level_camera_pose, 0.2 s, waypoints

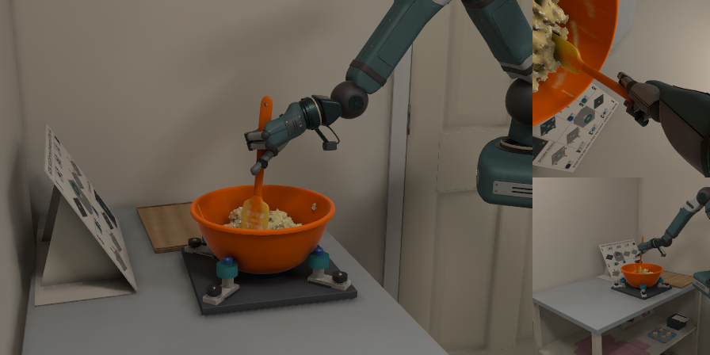R -55 329 1359, -89 27 37, -36 8 -93, 0, tips 64 97 78, 23 47 57, 5 44 53. Base. Camera 606, 0 28 96, 100 0 0
R486582590411527537464508407000t500500500i500500500m500500500 B500500500

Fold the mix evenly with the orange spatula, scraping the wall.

R485574587411527536465509407000t500498502i500503498m500503499
